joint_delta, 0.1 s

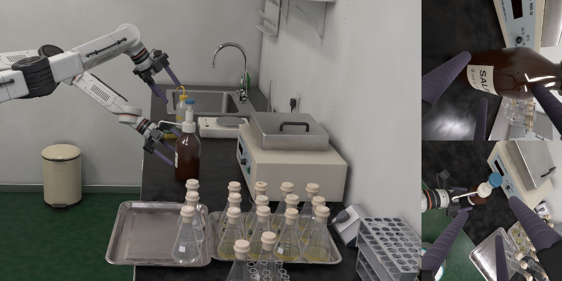R joints 105 -15 92 39 54 83 105, 800 228 1159, 57 18 -80, 76 24 60, 87. L joints 96 49 56 80 40 6 -30, 857 306 897, 80 -31 -51, 48 -18 86, 105. Torso joints 735. Camera 760 -1649 1643, 10 94 -33, 99 -9 5

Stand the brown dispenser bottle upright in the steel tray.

R498500504501494501500500 L447536591560460563454479
